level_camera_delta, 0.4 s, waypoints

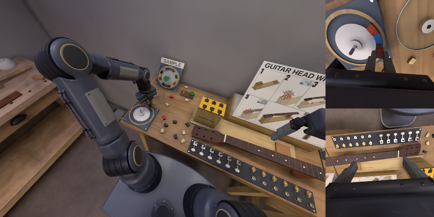R 382 326 104, 0 100 0, -90 0 44, 110. L -84 592 440, 10 99 -10, 76 -1 66, 17. Base. Camera 650, 0 82 57, 100 0 0

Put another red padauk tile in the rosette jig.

R500500500500500500500 L496506499500500500483 B500500500
